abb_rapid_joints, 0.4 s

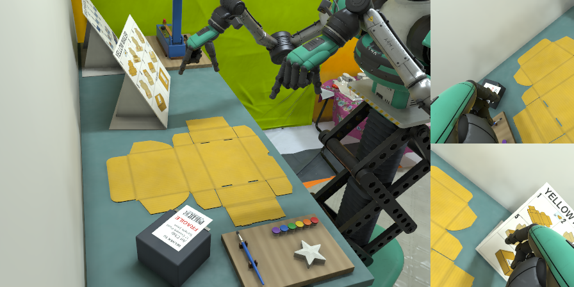R joints 45 29 -18 103 28 -96 22, 571 -226 204, 0 0 -100, 100 0 0, 72, tips 15 -12 123, 15 105 124, 6 44 75, -9 40 69, -21 39 61. L joints 69 50 -42 128 58 -106 57, 443 162 303, 0 0 -100, -100 0 0, 71, tips 15 12 123, 15 -104 124, 6 -44 74, -10 -40 66, -21 -39 59. Torso joints 284. Base. Camera 866 865 689, -26 -79 -56, -96 29 4
T_ROB_R: MoveAbsJ [45.0,28.8,-18.5,103.1,28.4,-95.9,22.4], vmax, fine, tool0;
T_ROB_R: g_MoveTo 71.9;
T_ROB_R: Set_thumb [15.1,-12.3,123.0];
T_ROB_R: Set_index [15.1,105.4,123.7];
T_ROB_R: Set_middle [5.9,43.8,75.3];
T_ROB_R: Set_ring [-9.4,39.9,68.8];
T_ROB_R: Set_little [-21.3,38.9,61.1];
T_ROB_L: MoveAbsJ [69.5,50.1,-41.5,128.2,58.0,-105.5,57.2], vmax, fine, tool0;
T_ROB_L: g_MoveTo 71.0;
T_ROB_L: Set_thumb [15.2,12.3,123.0];
T_ROB_L: Set_index [15.3,-103.7,124.4];
T_ROB_L: Set_middle [6.0,-43.7,74.5];
T_ROB_L: Set_ring [-10.0,-40.3,66.4];
T_ROB_L: Set_little [-21.4,-39.2,59.3];
Set_torso [283.9];
Set_base [0.0,0.0,0.0];

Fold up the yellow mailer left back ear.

T_ROB_R: MoveAbsJ [44.8,28.7,-18.6,103.1,30.3,-94.9,19.8], vmax, fine, tool0;
T_ROB_R: g_MoveTo 70.2;
T_ROB_R: Set_thumb [14.9,-12.0,123.1];
T_ROB_R: Set_index [15.1,101.4,124.7];
T_ROB_R: Set_middle [6.0,43.8,74.4];
T_ROB_R: Set_ring [-9.5,39.9,66.4];
T_ROB_R: Set_little [-21.5,38.7,59.2];
T_ROB_L: MoveAbsJ [67.5,51.4,-41.5,127.2,57.8,-100.9,52.3], vmax, fine, tool0;
T_ROB_L: g_MoveTo 69.0;
T_ROB_L: Set_thumb [15.1,12.0,123.1];
T_ROB_L: Set_index [15.3,-102.7,124.4];
T_ROB_L: Set_middle [6.0,-43.7,74.4];
T_ROB_L: Set_ring [-10.1,-40.4,66.3];
T_ROB_L: Set_little [-21.4,-38.4,59.9];
Set_base [0.0,-0.1,0.0];
